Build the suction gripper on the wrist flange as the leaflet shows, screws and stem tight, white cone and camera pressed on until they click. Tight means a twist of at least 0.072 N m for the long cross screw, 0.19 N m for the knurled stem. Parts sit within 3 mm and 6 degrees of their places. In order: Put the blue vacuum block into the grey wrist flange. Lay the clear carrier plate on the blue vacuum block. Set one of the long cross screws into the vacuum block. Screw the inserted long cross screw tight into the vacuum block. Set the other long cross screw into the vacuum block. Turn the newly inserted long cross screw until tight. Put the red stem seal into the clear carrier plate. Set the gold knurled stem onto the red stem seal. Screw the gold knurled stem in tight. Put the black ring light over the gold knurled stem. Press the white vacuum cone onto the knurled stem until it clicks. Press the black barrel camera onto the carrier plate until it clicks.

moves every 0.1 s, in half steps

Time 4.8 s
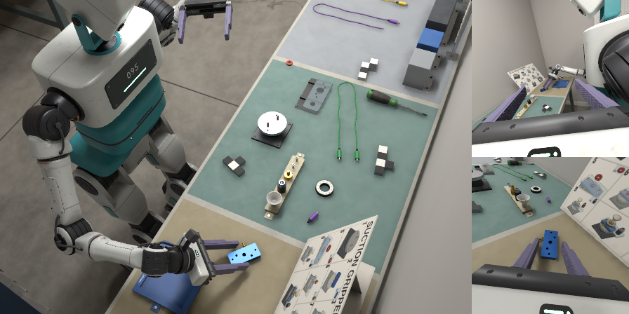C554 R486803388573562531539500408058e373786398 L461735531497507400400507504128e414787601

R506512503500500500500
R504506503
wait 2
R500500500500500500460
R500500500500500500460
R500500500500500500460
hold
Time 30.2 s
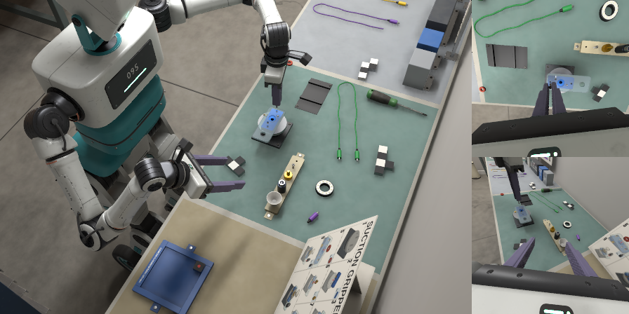C554 R483765431566563541552500415080e392781398 L515780505500600500476500403008e499728577

hold
hold
hold
L500500500
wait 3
L500502500
L498506502
L498508502
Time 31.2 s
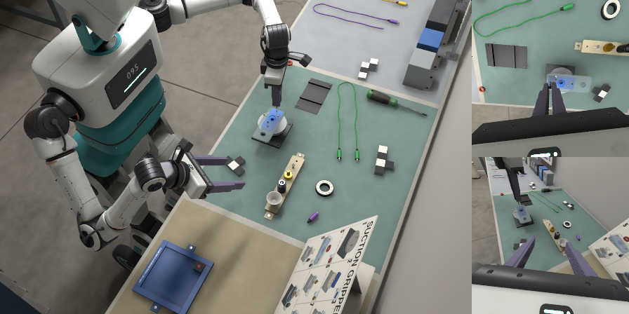C554 R483765431566563541552500415080e392781398 L514781505500600501476501403008e499728577

L500510500
L500512500498500502500
L500514500
L500512500500500500500
L500508500
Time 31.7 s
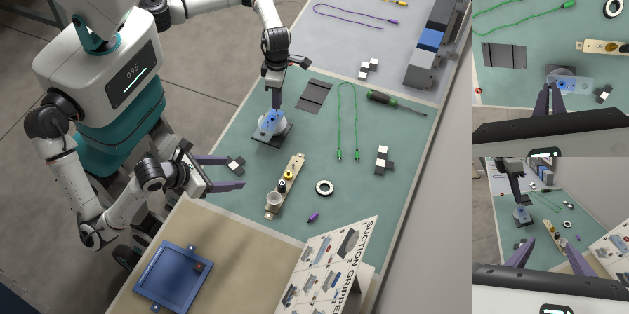C554 R483765431566563541552500415080e392781398 L515784505500600500476500403008e499729578

hold
L500502500
hold
hold
hold
L500504500
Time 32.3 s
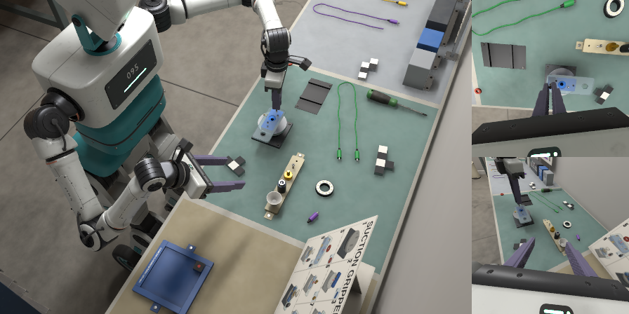C554 R483765431566563541552500415080e392781398 L515785505500600500476500403008e499730578

L500508500
L500512500
L500516500
L500518500
L500516500
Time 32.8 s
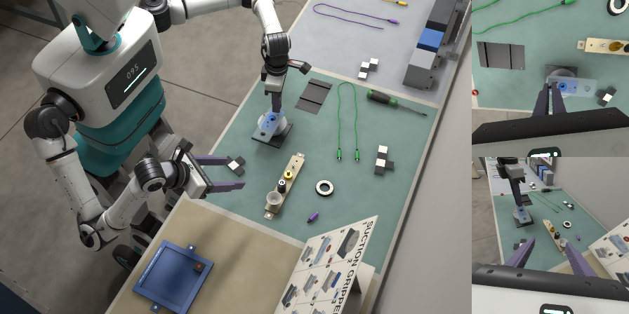C554 R483765431566563541552500415080e392781398 L515789505500600500476500403008e498731578

L500510500
L498504500500508500500
L498504500500546500500
L498504500500586500500
L500504502502604500500
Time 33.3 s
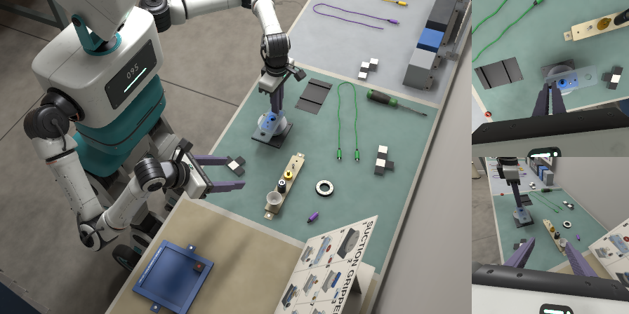C554 R483765431566563541552500415080e392781398 L515789505500600499436500423008e498732578

L500504502502610500500
L500504502502610500500e500496502
L500504502500608500500
L500504502502608500500
L500504502502608500500
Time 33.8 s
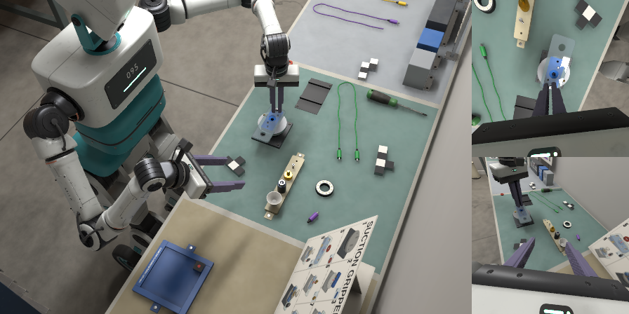C554 R483765431566563541552500415080e391781398 L514789505500600500401500516008e498731578

L500504502502608500500
L500504502502608500500
L502504502502610500500
L502504502500610500500e500494502
L502504500500608500500
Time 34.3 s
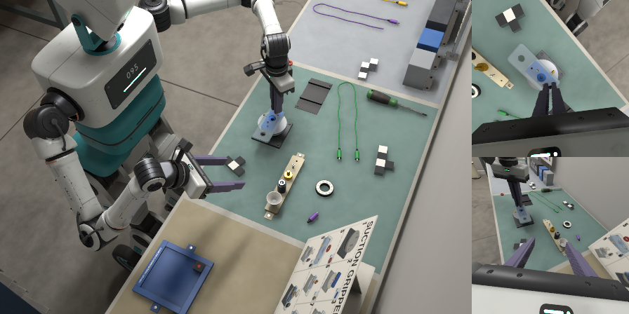C554 R483765431566563541552500415080e392781398 L514789505500600499464501593008e498731578

L502504500502608500500
L502504500502608498500
L502504500500608498500
L502504500500608500500
L502504500500608500500
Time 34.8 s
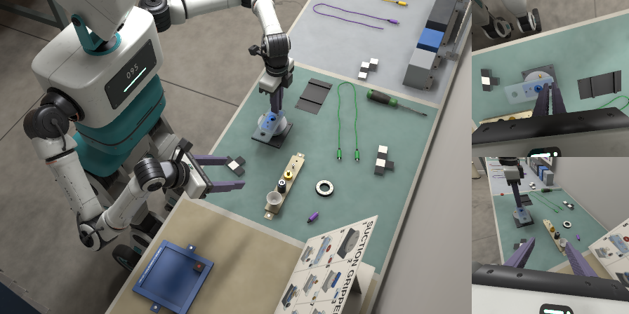C554 R483765431566563541552500415080e392781398 L514789505500600500562500579008e498731578

L502504500500610500500
L502504500500602498500e500496500
L500504498500562498500
L500504498500522500500
hold
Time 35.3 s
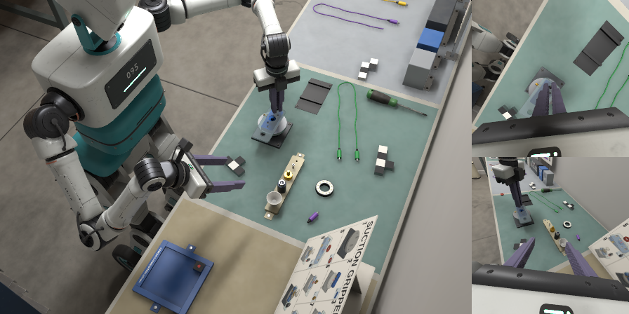C554 R483765431566563541552500415080e392781398 L514789505500600500595500531008e498730578

hold
L500504498500500500510
L500504498500500500508
hold
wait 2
L500500500
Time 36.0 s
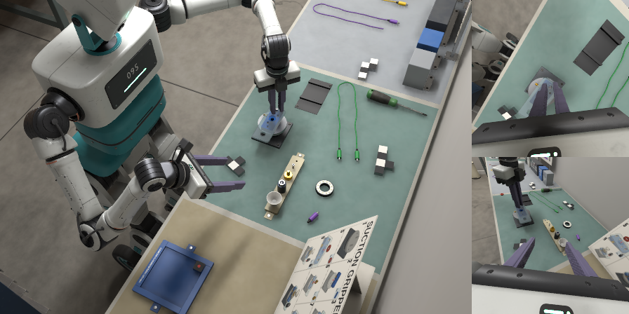C554 R483765431566563541552500415080e392781398 L515790505500600500595500531016e498731578

L500500500500492500500
L500500500500454500500
L500500500500412500500
L500500500500396500500
L500498500500394500500
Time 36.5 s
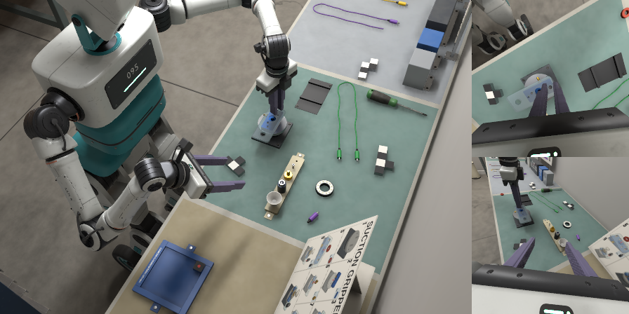C554 R483765431566563541552500415080e392781398 L515790505500600500565500576016e498731578

L500498500500392500500e499496504
L500500500500392500500
L500500500500392500500
L500500500498392500500
L500500500498392500500
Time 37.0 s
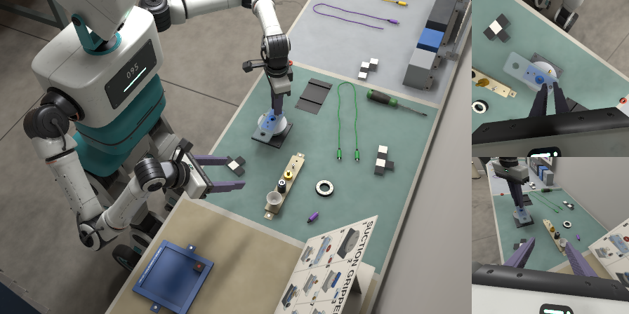C554 R483765431566563541552500415080e391781398 L515789505500600500467500594016e498731578

L500500500500392500500e499498504
L500500500500392500500
L500498500498392500500
L500500500498392500500
L500500500500394500500
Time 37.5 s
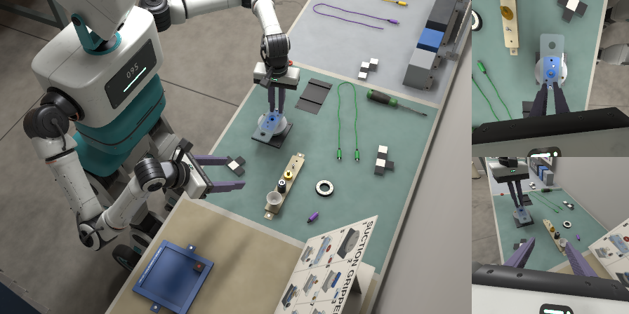C554 R483765431566563541552500415080e391781398 L514789505500600500402500518016e498731578

L500500500500394502500e500496502
L500500500500392500500
L500498500500392500500
L500500500498392500500
L500500500500392500500
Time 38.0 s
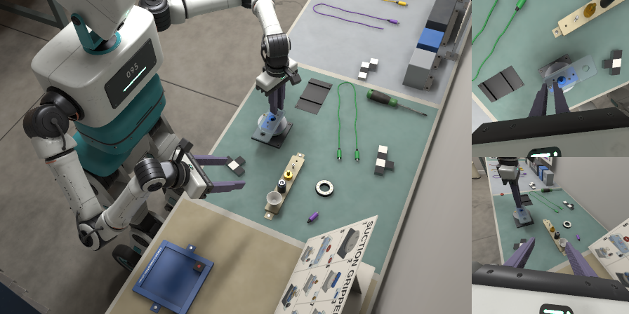C554 R483765431566563541552500415080e391781398 L515789505500600500435500424016e498731578

L500500500500392500500
L500500500500392500500e500498502
L500500500500392500500
L500498500500392500500
L500500500500394500500
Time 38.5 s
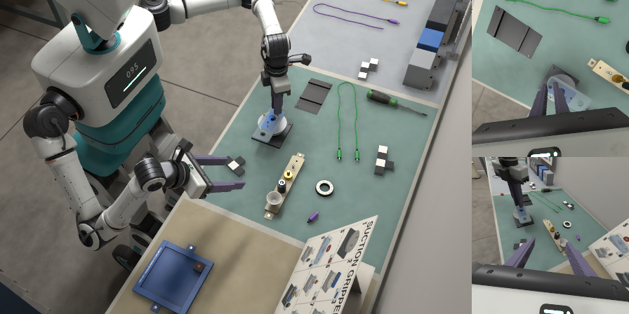C554 R483765431566563541552500415080e391781398 L514789505500600500533500405016e498732578

L500500500500394500500e499498504
L500500500500392500500
L500498500500392500500
L500500500500400500500
L500500500500438500500
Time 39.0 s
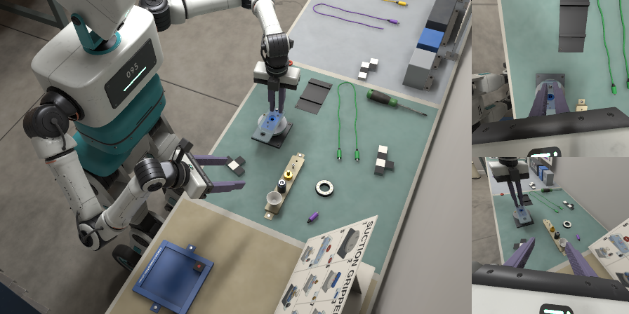C554 R483765431566563541552500415080e391781398 L515789505500600500598500478016e498732578

hold
hold
hold
L500500500500500500484
hold
hold
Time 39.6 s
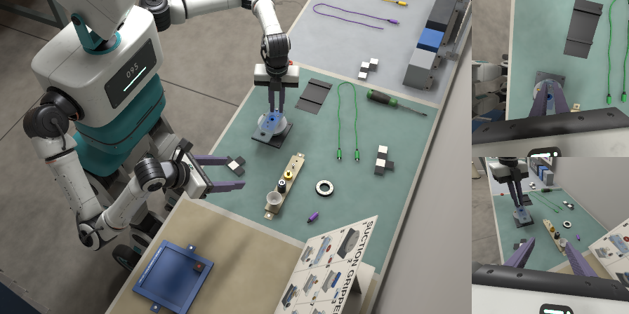C554 R483765431566563541552500415080e391781398 L514789505500600500599500487012e498732578

hold
hold
hold
L500500500500524500500
L500500500500568500500
L500500500500598500500e499494504
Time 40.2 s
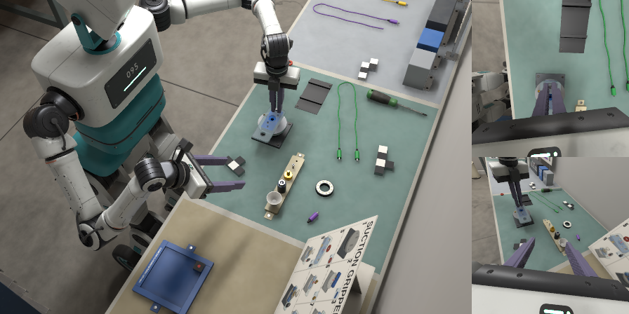C554 R483765431566563541552500415080e391781398 L515789505500600500593500463008e498732578

L500500500500608500500
L500500500500608500500
L500500500500608500500
L500500500500608500500
L500500500500608500500
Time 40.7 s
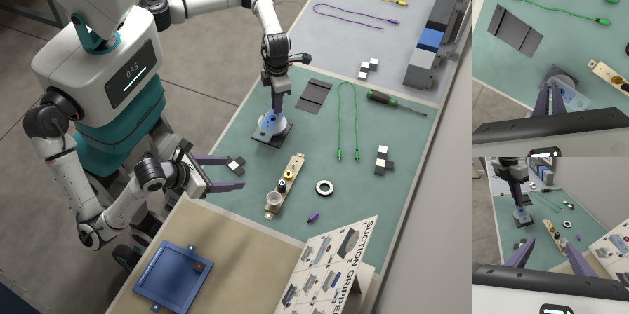C554 R483765431566563541552500415080e391781398 L515789505500600500515500401008e498732578

L500500500500608500500
L500500500500606500500
L500500500500606498500
L500500500500608498500e500494502
Re506502499 L500500500500608500500
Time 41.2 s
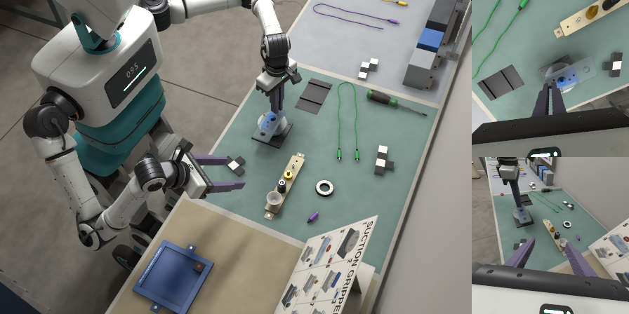C554 R483765431566563541552500415080e391780399 L515789505500600500422500437008e498731578

L500500500502608500500e500498502
Re504502499 L500500500502608500500
L500500500500608500500e500496502
L500500500500608500500
L500500500500608500500
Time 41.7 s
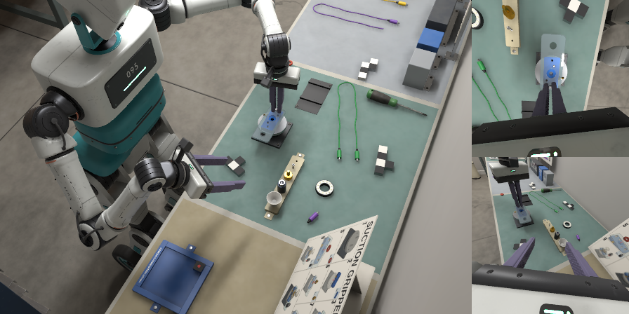C554 R483765431566563541552500415080e391780399 L514789505500600500407500536008e498731578

L500500500500608500500
L500498500500608500500
L500498500500606500500
L500498500500606498500
L500498500500608498500
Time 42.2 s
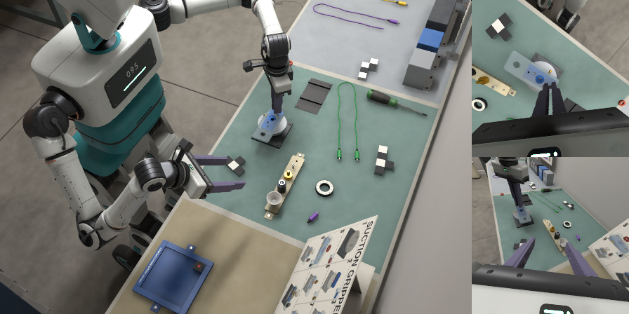C554 R483765431566563541552500415080e391781399 L514789505500600500483500599008e498731578

L500498500500608500500
L500498500500608500500e502492500
Re507504497 L500498500500608500500
L500498500502608500500
L500498500500608498500
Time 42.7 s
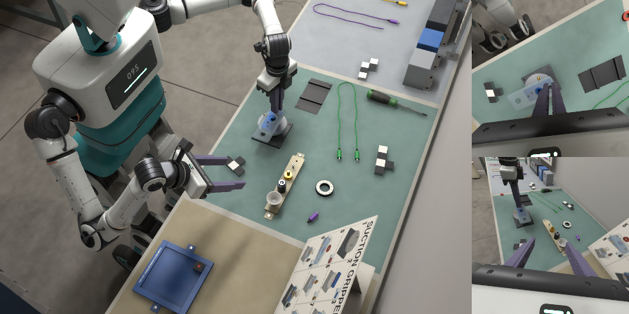C554 R483765431566563541552500415080e392781398 L514789505499600500577501564008e498730578

L500498500500582498500
L500498500500538500500
L500498500500510500500
hold
hold
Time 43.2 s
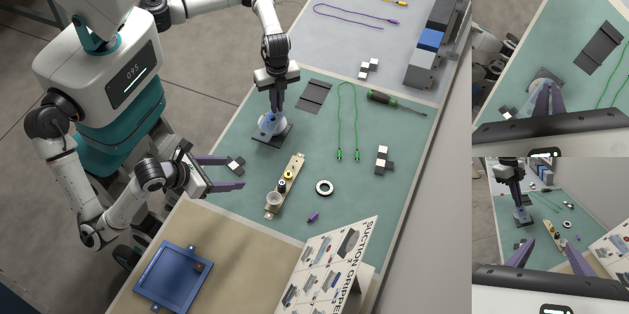C554 R483765431566563541552500415080e392781398 L514789505500600500595500530008e498730578

hold
hold
hold
L500496500
hold
hold
L500496500500500500510
L500496500500500500508
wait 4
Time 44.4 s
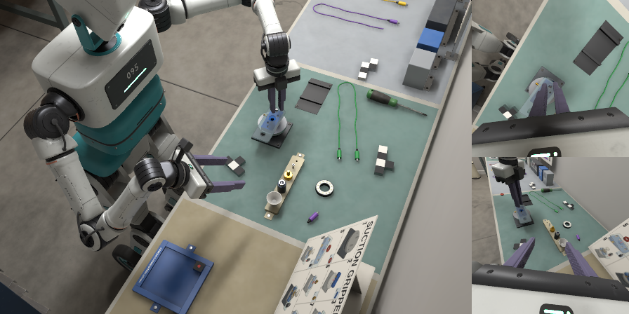C554 R483765431566563541552500415080e392781398 L515788505500600500595500530016e498730578

L498502500500474500500
L498502500500430500500
L500500502500402500500
L500500500500394500500
L500500500500392500500
